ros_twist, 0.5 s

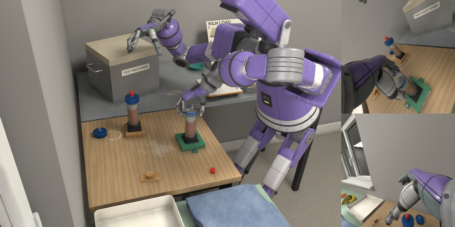R 442 -301 361, 36 70 -62, 92 -17 35, 96, tips 15 -12 123, 21 106 124, 4 106 125, -13 107 122. L 370 -100 148, 0 0 -100, -66 75 0, 53, tips 15 -13 125, 24 -81 126, 6 -81 126, -10 -40 66. Base. Camera 1072 714 818, -50 -68 -53, -81 59 0

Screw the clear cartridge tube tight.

right_twist: {linear: {x: 0.000, y: 0.000, z: 0.000}, angular: {x: 0.00, y: 0.00, z: 0.00}}
right_gripper: {position: 0.096}
right_thumb: {thumb_x: 0.000, thumb_y: 0.000, thumb_z: 0.000}
right_index: {index_x: 0.000, index_y: 0.000, index_z: 0.000}
right_middle: {middle_x: 0.000, middle_y: 0.000, middle_z: 0.000}
right_ring: {ring_x: 0.000, ring_y: 0.000, ring_z: 0.000}
left_twist: {linear: {x: -0.001, y: -0.001, z: 0.002}, angular: {x: 0.00, y: 0.01, z: 0.99}}
left_gripper: {position: 0.054}
left_thumb: {thumb_x: 0.000, thumb_y: 0.000, thumb_z: 0.000}
left_index: {index_x: 0.000, index_y: 0.000, index_z: 0.000}
left_middle: {middle_x: 0.000, middle_y: 0.000, middle_z: 0.000}
left_ring: {ring_x: 0.000, ring_y: 0.000, ring_z: 0.000}
cmd_vel: {linear: {x: 0.000, y: 0.000}, angular: {z: 0.000}}
